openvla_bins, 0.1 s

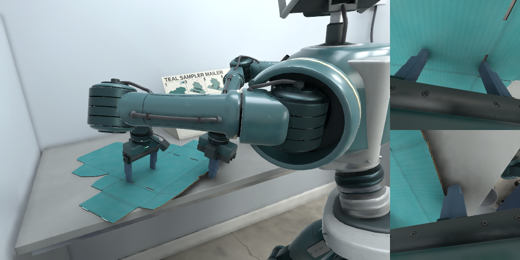R 56 138 831, -11 89 44, 81 34 -48, 0. L -179 138 873, -10 88 46, -64 29 -71, 90. Base. Camera 421, -7 -94 -33

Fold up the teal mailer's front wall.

126 121 128 130 128 132 0 128 128 128 128 128 128 209 128 128 128
